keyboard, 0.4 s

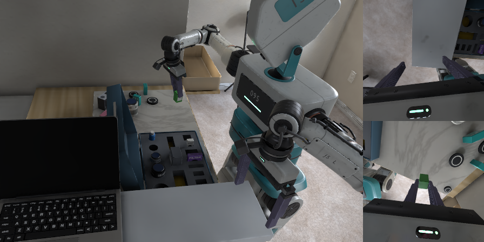R 59 761 1214, 21 97 14, -51 -1 86, 31. L 245 602 485, 0 100 0, -41 0 91, 128. Base. Camera 1749, 6 61 79, 100 -10 0

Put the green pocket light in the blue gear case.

R> d11 r15 s52 q16 x10
